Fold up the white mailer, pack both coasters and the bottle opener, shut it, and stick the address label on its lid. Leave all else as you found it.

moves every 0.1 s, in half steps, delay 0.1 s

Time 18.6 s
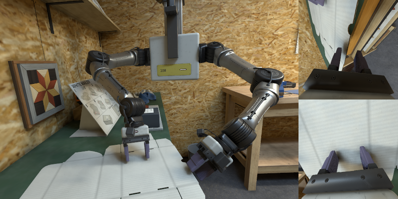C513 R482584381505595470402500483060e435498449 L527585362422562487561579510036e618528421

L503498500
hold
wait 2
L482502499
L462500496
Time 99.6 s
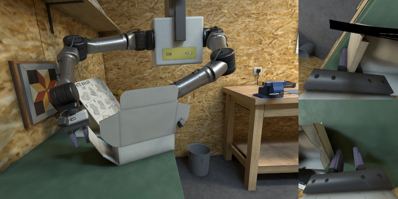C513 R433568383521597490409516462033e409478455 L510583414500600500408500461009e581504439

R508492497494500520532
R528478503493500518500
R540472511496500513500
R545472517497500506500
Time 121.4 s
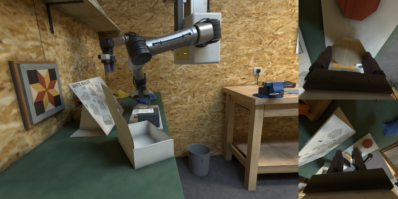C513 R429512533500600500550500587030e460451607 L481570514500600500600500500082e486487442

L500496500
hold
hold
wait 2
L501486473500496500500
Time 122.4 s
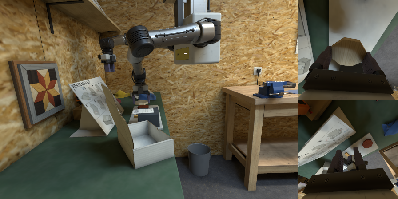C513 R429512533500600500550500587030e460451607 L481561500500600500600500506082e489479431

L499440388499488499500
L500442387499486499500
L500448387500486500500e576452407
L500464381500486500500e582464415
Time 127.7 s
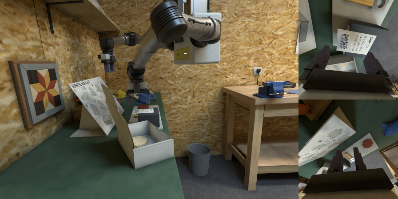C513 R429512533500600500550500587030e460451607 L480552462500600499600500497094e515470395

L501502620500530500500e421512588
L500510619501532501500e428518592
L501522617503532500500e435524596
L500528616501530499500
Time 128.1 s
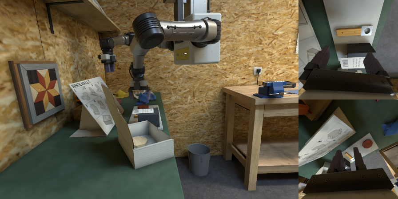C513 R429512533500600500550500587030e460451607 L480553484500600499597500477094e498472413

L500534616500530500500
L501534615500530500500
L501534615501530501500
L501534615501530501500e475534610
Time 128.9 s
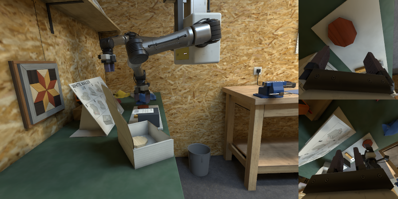C513 R429512533500600500550500587030e460451607 L481568537500600499576499435094e483486460

L500512537
hold
L499500499500500500500
hold
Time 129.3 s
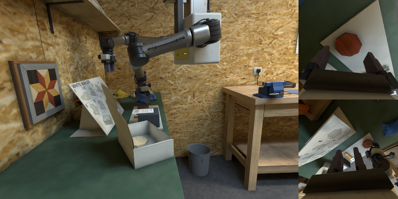C513 R429512533500600500550500587030e460451607 L481570544500600500572500431094e483489470

hold
hold
hold
L500500497
L500500497
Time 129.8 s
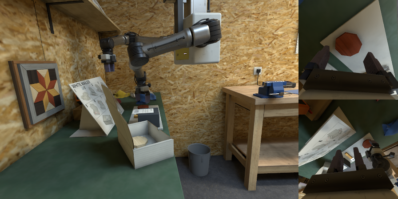C513 R429512533500600500550500587030e460451607 L481570544500600500572500431094e483489470

hold
hold
hold
L499526499500502500500
L499550499
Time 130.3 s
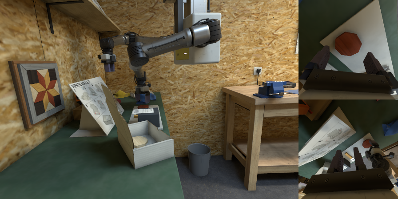C513 R429512533500600500550500587030e460451607 L481570543500600500572500431094e483489470

L500558500500502500500
L501550501
L500532500
hold
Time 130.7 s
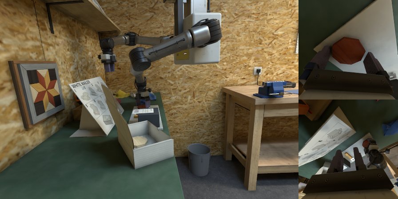C513 R429512533500600500550500587030e460451607 L481581543500600500571500430094e485497471

hold
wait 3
L500500500500500500460
L500500500500500500460
L500500500500500500460
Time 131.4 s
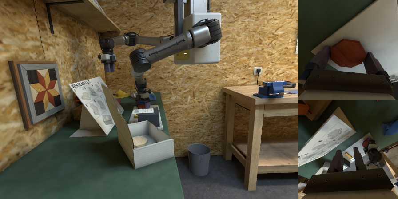C513 R429512533500600500550500587030e460451607 L481582543500600500571500430094e486498472

L500500500500500500460
L500500500500500500460
L500500500500500500490
L500486500500500500490
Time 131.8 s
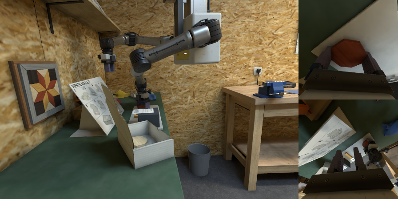C513 R429512533500600500550500587030e460451607 L481582543500600500571500430082e486498472

L500464500500500500490
L499446499
L500442500e489458489
L500454500e492466494
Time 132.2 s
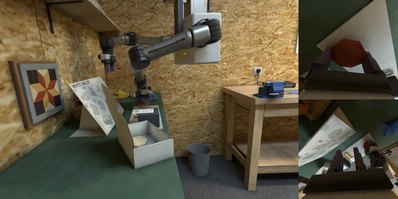C513 R429512533500600500550500587030e460451607 L481574543500600500571500430082e484493470

Le496484499
hold
L501500501
hold
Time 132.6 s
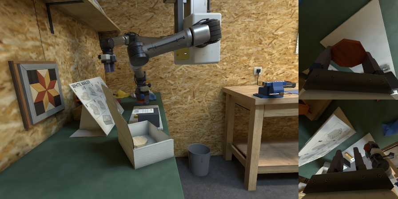C513 R429512533500600500550500587030e460451607 L481570543500600500571500430082e483489469

hold
hold
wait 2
L501494473500494500500
L503486441500488500500
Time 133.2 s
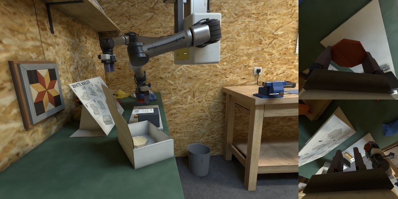C513 R429512533500600500550500587030e460451607 L481570543500600500571500430082e483489469

L503478409500480500500
L504474394500476500500
L506472387500474500500e513464391
L509472384500474500500
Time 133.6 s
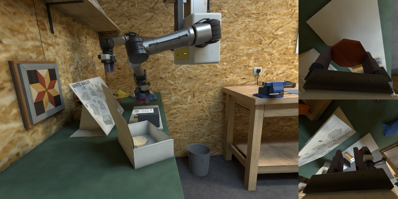C513 R429512533500600500550500587030e460451607 L481565526499600500580500440082e484485452

L507472385499474499500
L507472385499474499500
L507472385499474499500
L506472384500474500500e557464393
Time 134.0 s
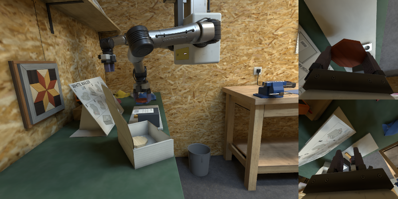C513 R429512533500600500550500587030e460451607 L483560505500600500589500454082e490478428

L506474384500474500500e564466400
L506476384500472500500e571470407
L509484384499472499500
L507490383499474499500
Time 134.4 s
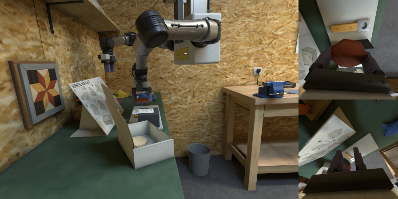C513 R429512533500600500550500587030e460451607 L484554477499600500597501475082e504471406

L507500383500474500500
L506506381500474500500
L507512383500474500500e585492443
L506514384499472499500
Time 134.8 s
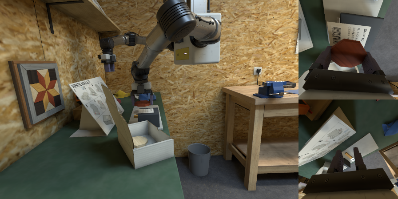C513 R429512533500600500550500587030e460451607 L486553451500600500600500495082e523469389

Re500500500 L504514383500472500500e588514458
L507516383500474500500e588522463
L510516383500474500500
L507516383499474501500
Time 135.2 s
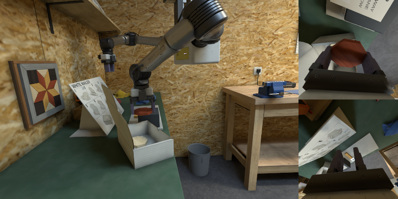C513 R429512533500600500550500587030e460451607 L487556426500600501599500515082e542470379

L504516383499472501500
L506514387499474499500
L506512404499478499500
L504508428499484501500
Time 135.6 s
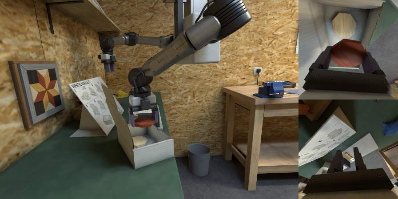C513 R429512533500600500550500587030e460451607 L489560401500600501594500534082e555472376

L501504462499492501500
L500502489
hold
hold
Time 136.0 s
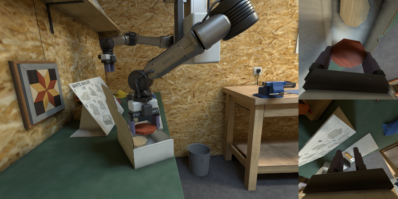C513 R429512533500600500550500587030e460451607 L490561391500600500591500541082e558472375

hold
hold
hold
L499500501
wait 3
L500524500
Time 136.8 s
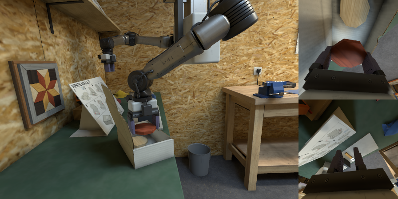C513 R429512533500600500550500587030e460451607 L489561391500600500591500541082e558472375

L501552499500498500500e475512506
L501570499
L500570500
L500566500
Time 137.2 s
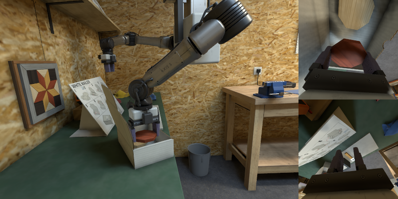C513 R429512533500600500550500587030e460451607 L489570391500600500591500542082e553475376

L500556500
L500542500
L500528500
L500514500
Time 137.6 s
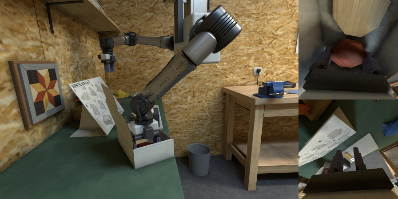C513 R429512533500600500550500587030e460451607 L489582391500600500591500542082e548481378

hold
hold
L500500500500500500512
hold
hold
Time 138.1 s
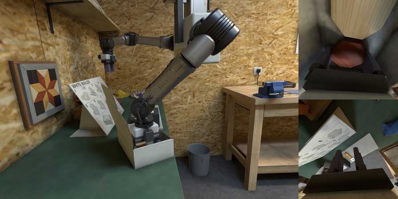C513 R429512533500600500550500587030e460451607 L490584391500600500591500542082e547482379

hold
hold
hold
L500494500
L500474500
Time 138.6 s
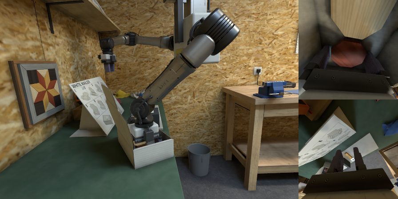C513 R429512533500600500550500587030e460451607 L490584391500600500591500542094e547482379

L499448499
L500420497e530460487
L501404499
L501412499
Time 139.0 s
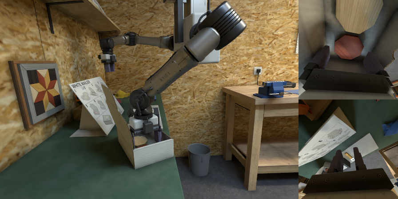C513 R429512533500600500550500587030e460451607 L489574391500600500591500542094e552477377

L500434500
L500464500
hold
L501500501
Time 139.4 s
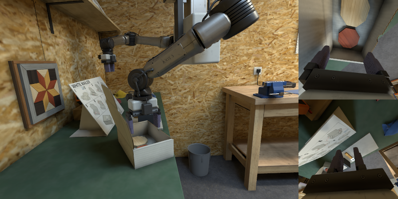C513 R429512533500600500550500587030e460451607 L489559391500600500591500542094e558471375

hold
L501500504500504500460
L499498527500514500460
L497494557500528500460
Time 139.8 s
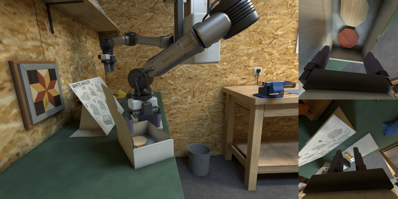C513 R429512533500600500550500587030e460451607 L490559391500600500591500541094e558471375

L496492583500544500500
L496490598501554499461e460494508
L496490603501558499500e452492511
L496490600500558500500e445494516
